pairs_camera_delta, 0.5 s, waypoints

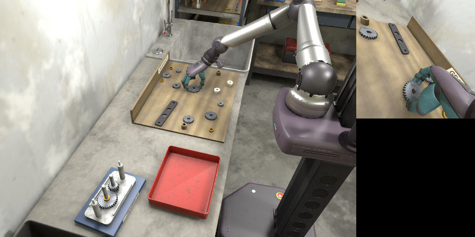R 78 -153 1363, -2 73 68, -98 13 -17, 48, tips 15 15 124, 23 78 125, 6 78 125, -10 40 62, -21 40 56. Base. Camera 1697, 1 -73 -68

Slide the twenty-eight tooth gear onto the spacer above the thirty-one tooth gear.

position x=+0 y=-25 z=-24 rotation rx=+0.0 ry=-0.1 rz=+0.1 grip=-15 thumb thumb_x=+1 thumb_y=+16 thumb_z=-2 index index_x=-1 index_y=-9 index_z=-1 middle middle_x=+0 middle_y=-8 middle_z=-1 ring ring_x=+0 ring_y=+0 ring_z=-4 little little_x=+0 little_y=+1 little_z=-4 | base forward=+0 left=+0 turn_left=+0.0
